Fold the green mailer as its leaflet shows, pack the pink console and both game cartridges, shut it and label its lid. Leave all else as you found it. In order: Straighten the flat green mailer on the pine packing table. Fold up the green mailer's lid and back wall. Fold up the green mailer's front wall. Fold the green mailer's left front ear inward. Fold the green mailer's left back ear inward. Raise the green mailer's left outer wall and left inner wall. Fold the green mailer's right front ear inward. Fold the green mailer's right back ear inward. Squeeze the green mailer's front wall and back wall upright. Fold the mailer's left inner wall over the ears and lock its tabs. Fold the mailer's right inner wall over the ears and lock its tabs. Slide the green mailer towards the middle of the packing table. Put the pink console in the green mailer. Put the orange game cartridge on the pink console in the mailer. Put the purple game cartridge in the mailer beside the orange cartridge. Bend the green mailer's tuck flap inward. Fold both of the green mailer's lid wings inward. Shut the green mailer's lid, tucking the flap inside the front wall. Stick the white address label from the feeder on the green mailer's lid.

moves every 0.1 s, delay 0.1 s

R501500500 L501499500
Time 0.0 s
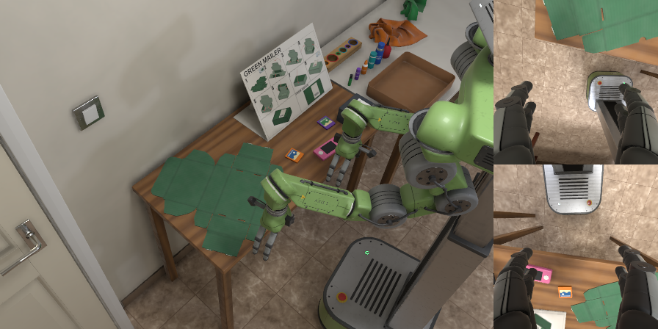C552 R582817495500600500445500417126t518426647i518574647m482574647r482426647e657772505 L521812425500600500555500583126t518574647i518426647m482426647r482574647e595769424

B500502500
R501499500 B500507498
B500515496
B500523495
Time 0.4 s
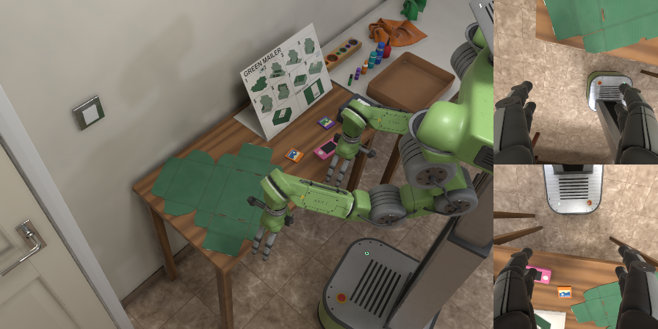C552 R582817495500600500445500417126t518426647i518574647m482574647r482426647e656772504 L520811425500600500556500583126t518574647i518426647m482426647r482574647e595769423

B500531494
B501538492
B501544490
B501549489
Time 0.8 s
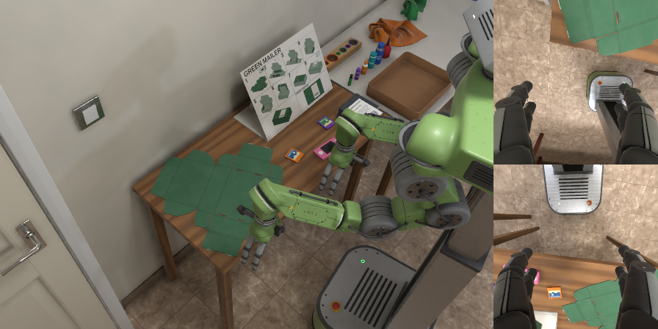C552 R575817484500600500443500418126t518426647i518574647m482574647r482426647e650772494 L512811415500600500557500582126t518574647i518426647m482426647r482574647e587769414

B501553488
B501557487
B501560486
B501563486
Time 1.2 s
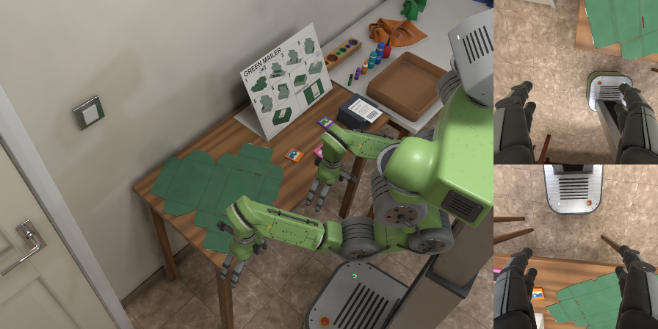C552 R563817468500600500440500420126t518426647i518574647m482574647r482426647e639772476 L497811402500600500560500580126t518574647i518426647m482426647r482574647e573769398

B501564486
B501564486
B501563486
B501562486
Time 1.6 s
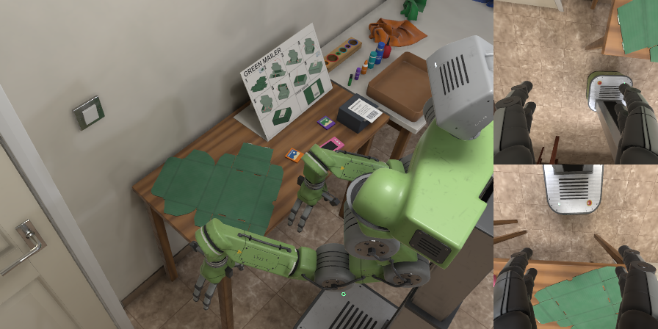C552 R548817449500600500437500423126t518426647i518574647m482574647r482426647e625772454 L479812385500600500564500577126t518574647i518426647m482426647r482574647e555769379

B501559486
B501556487
B501551489
B501546490
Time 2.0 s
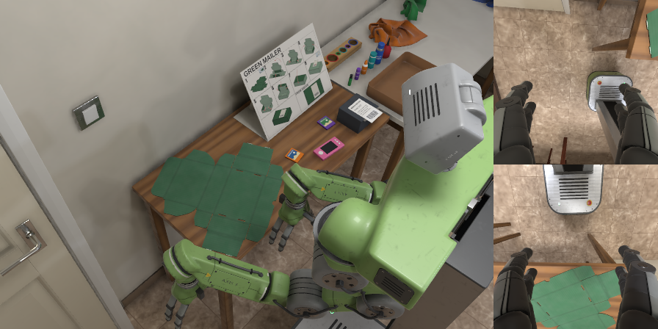C552 R533817433500600500434500425126t518426647i518574647m482574647r482426647e610772434 L462812372500600500567500575126t518574647i518426647m482426647r482574647e538769362

B500541491
B500534492
B500527494
B501519496
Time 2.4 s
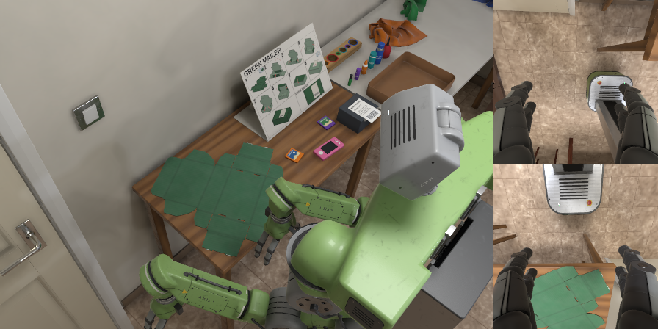C552 R523817422500600500432500427126t518426647i518574647m482574647r482426647e600772420 L451812363500600500568500573126t518574647i518426647m482426647r482574647e525769350

B500512497
hold
hold
hold
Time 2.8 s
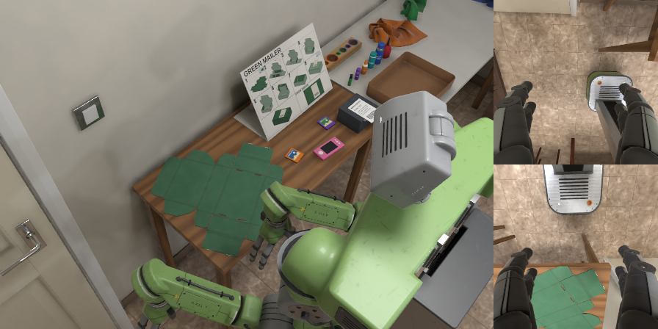C552 R521817419500600500431500427126t518426647i518574647m482574647r482426647e596772416 L448812361500600500569500572126t518574647i518426647m482426647r482574647e521769346

hold
hold
hold
R500500500
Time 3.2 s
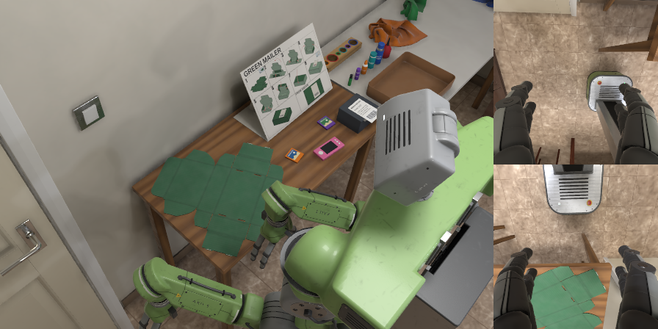C552 R521817420500600500431500427126t518426647i518574647m482574647r482426647e596772416 L448811361500600500569500572126t518574647i518426647m482426647r482574647e521769346

R500500504502499501500
R498501510504497501500
R495503517506494502500
R492503523509492502500
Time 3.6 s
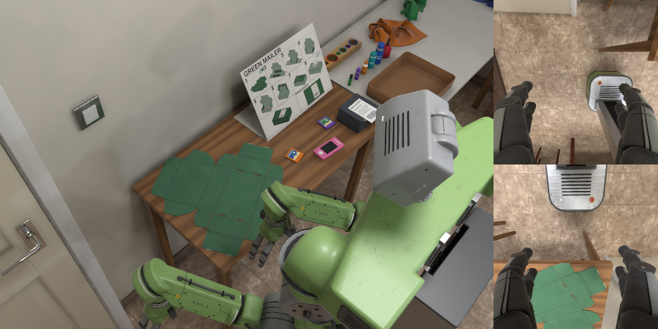C552 R520817422499600504433502425126t518426647i518574647m482574647r482426647e596772416 L448811361500600500569500572126t518574647i518426647m482426647r482574647e521769346

R489503530512490502500
R487502537515487502500
R485501543517485502500
R484498548520483501500
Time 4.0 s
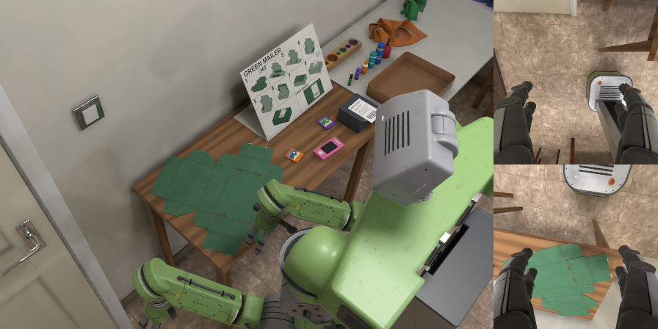C552 R514819437494598521447515417126t518426647i518574647m482574647r482426647e594773417 L448812361500600500569500572126t518574647i518426647m482426647r482574647e521769346

R483495553523480499500
R481491558526478497500
R479485562529476494500
R479479563532475491500
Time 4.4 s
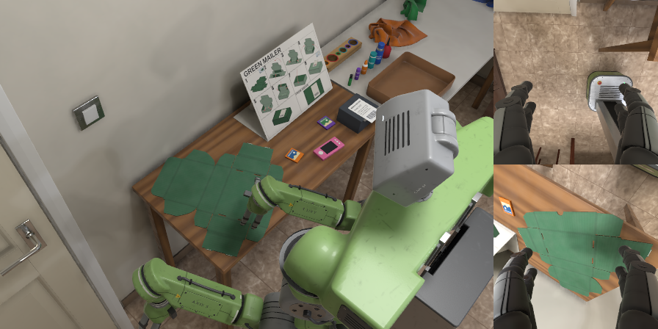C552 R506816461487586549473545415126t518426647i518574647m482574647r482426647e590775418 L448812361500600500569500572126t518574647i518426647m482426647r482574647e521769346

R478474562534474487500
R476468561536474483500e487508506 Le500499500
R475463558538474479500
R473459553540473474500
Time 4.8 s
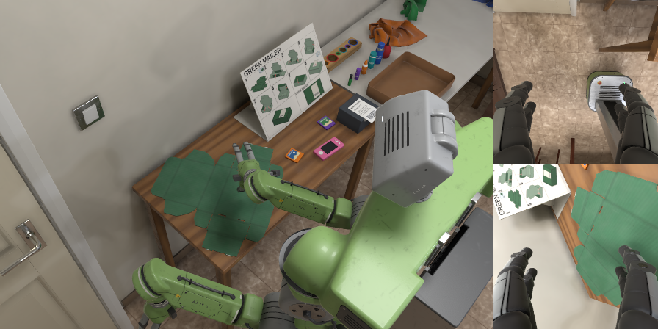C552 R495804488478558578516581444126t518426647i518574647m482574647r482426647e584777420 L448812361500600500569500572126t518574647i518426647m482426647r482574647e521769346

R470456548542474470500
R468456541543475467500
R465458533544476463500
R463463526545478460500
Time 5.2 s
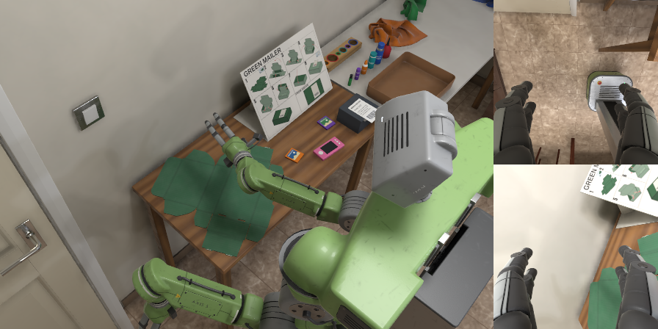C552 R481785508463519591564577510126t518426647i518574647m482574647r482426647e578777424 L448812361500600500569500572126t518574647i518426647m482426647r482574647e521768346

R460469519546479458500
R459477512547480456500
R459487507548481454500
R460498503548481454500
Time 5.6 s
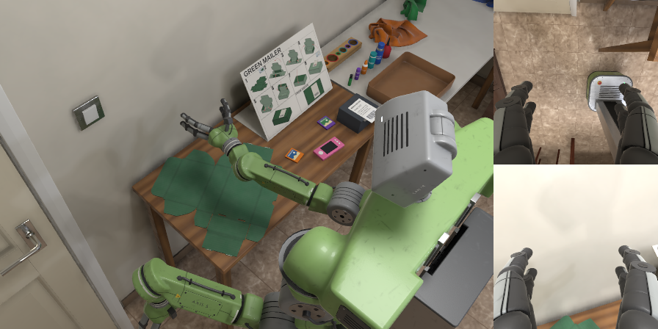C552 R463772515440491579579502561126t518426647i518574647m482574647r482426647e571776430 L448812361500600500569500572126t518574647i518426647m482426647r482574647e521768346

R463508501547481454500
R468517500546481455500
R474523500545480457500e489504522
R482527501542479460500e489495524 Le499499500
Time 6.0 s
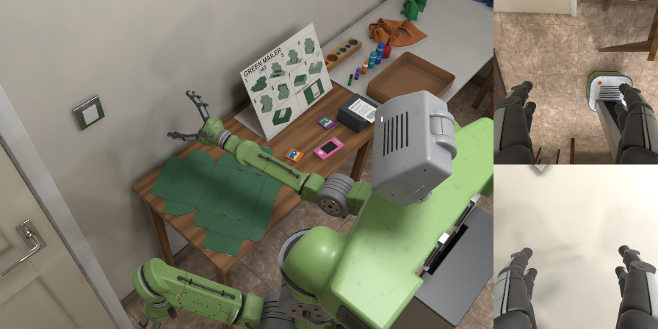C552 R447777515415494553536420548126t518426647i518574647m482574647r482426647e565777438 L448812361500600500569500572126t518574647i518426647m482426647r482574647e521768346

R488526501541477463500
R496527504538476465500
R503524506534476469500e491482526
R510522508530476472500e492479526
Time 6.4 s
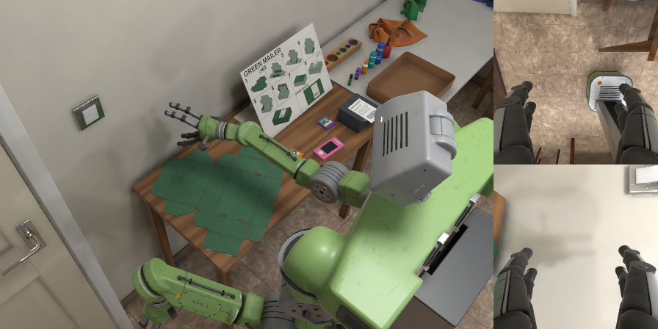C552 R442789515405519526479402495126t518426647i518574647m482574647r482426647e561775448 L448812361500600500569500572126t518574647i518426647m482426647r482574647e522768346

R516519509527476474500e493480525
R522516510525477475500e494483524 Le499500500
R526513511522477477500
R529511511520477479500
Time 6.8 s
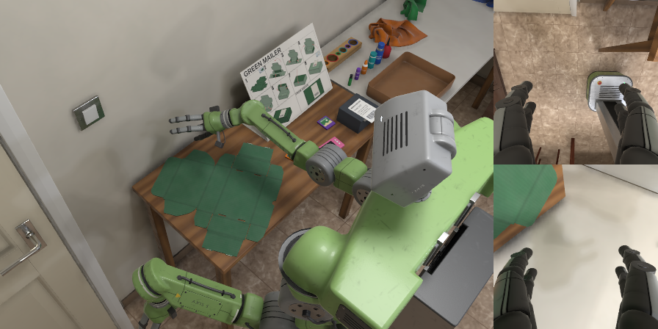C552 R449798519412546508457426448126t518426647i518574647m482574647r482426647e559768458 L448811361500600500569500572126t518574647i518426647m482426647r482574647e522768346

R531509512518478481500
R533508512515479482500
R534505512513481484500
R533503510511482485500
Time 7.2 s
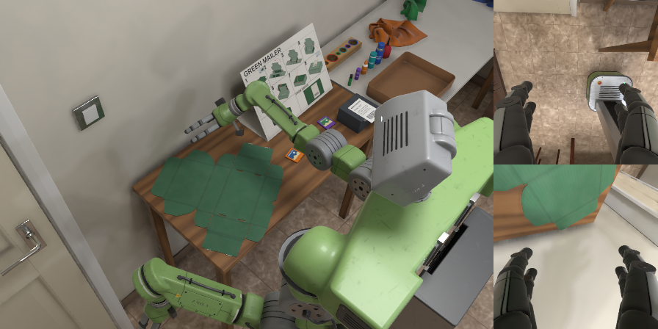C552 R463803524427568496462455419126t518426647i518574647m482574647r482426647e558761466 L448811361500600500569500572126t518574647i518426647m482426647r482574647e522768346

R531502509509484487500
R529500509508486489500
R526500507506488490500
R521499506505490492500
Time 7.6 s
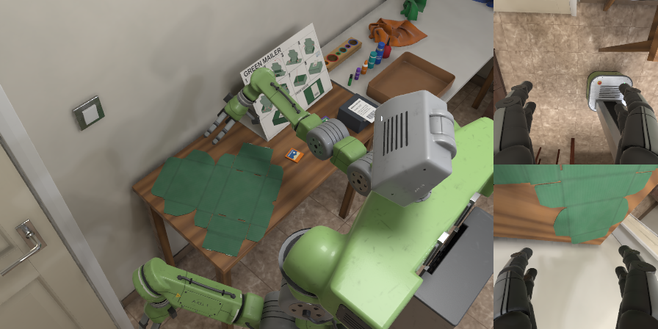C552 R476805529441580491476472407126t518426647i518574647m482574647r482426647e559755471 L448811361500600500569500572126t518574647i518426647m482426647r482574647e522768346

R517499505503492494500
R512499503502494495500
R508499501
R504499500501499499500
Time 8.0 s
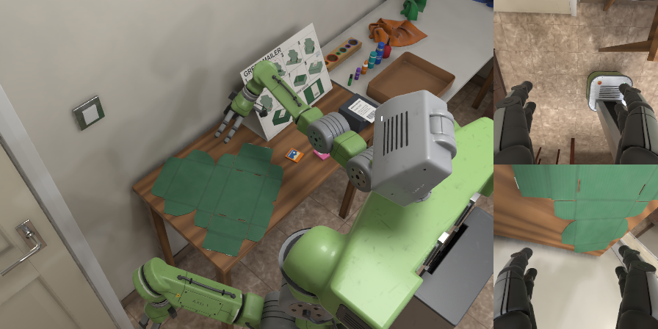C552 R482805531449585489484478404126t518426647i518574647m482574647r482426647e559751474 L448811361500600500569500572126t518574647i518426647m482426647r482574647e522768346

hold
hold
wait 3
R501498498
R502498498
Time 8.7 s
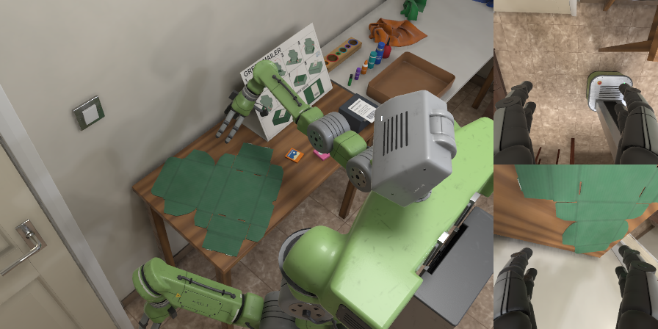C552 R483805531450586489484479404126t518426647i518574647m482574647r482426647e559751474 L448811361500600500569500572126t518574647i518426647m482426647r482574647e522768346

hold
R501499499
hold
Rt500502500i500498500m500498500r500502500 L501499502t500498500i500502500m500502500r500498500
Rt500508500i500492500m500492500r500508500 L498498518502498500500t500492500i500508500m500508500r500492500
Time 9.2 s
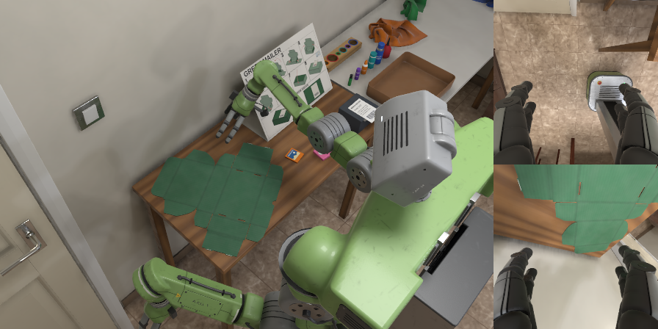C552 R483805531450586489484479404126t518426647i518574647m482574647r482426647e559752474 L448811361500600500569500572126t518574647i518426647m482426647r482574647e522768346

Rt500512500i500488500m500488500r500512500 L495497538505497501500t500488500i500512500m500512500r500488500
Rt500511500i500489500m500489500r500511500 L493497549507496501500t500489500i500511500m500511500r500489500
Rt500508500i500489500m500489500r500511500 L493497551507495501500t500492500i500511500m500511500r500489500
Rt500506500i500491500m500491500r500509500 L493496551507495501500t500494500i500511500m500511500r500489500
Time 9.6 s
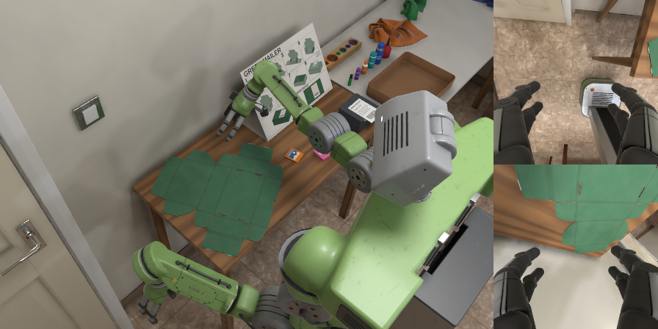C552 R483805531450586489484479404106t518439647i518561647m482561647r482439647e559752474 L446811377499600506565496576106t518561647i518439647m482439647r482561647e518767349

Rt500505500i500496500m500496500r500504500 L494496551507495502500t500495500i500511500m500511500r500489500
Rt500505500i500497500m500497500r500503500 L498496550508495502500t500495500i500504500m500504500r500496500
Rt500501500i500491500m500491500r500509500 L503495549509495502500t500493500i500504500m500504500r500496500
Rt500497500i500499500m500499500r500501500 L510495548510494502500t500496500i500501500m500501500r500499500
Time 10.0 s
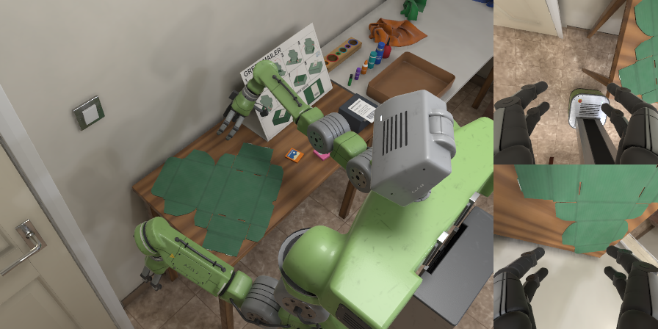C552 R483805531450586489484479404093t518446647i518554647m482554647r482446647e559752474 L444809399497599516560489579089t518554647i518449647m482449647r482551647e513765354

Rt500501500i500500499m500500499r500500499 L515495548510493502500i500512500m500512500r500488500
Ri500503500m500503500r500497500 L518495548510493501500t500502500i500501500m500501500r500499500
L518495548510494501500t500497500i500501500m500501500r500500499
L518495548511494502500i500497500m500497500r500503500
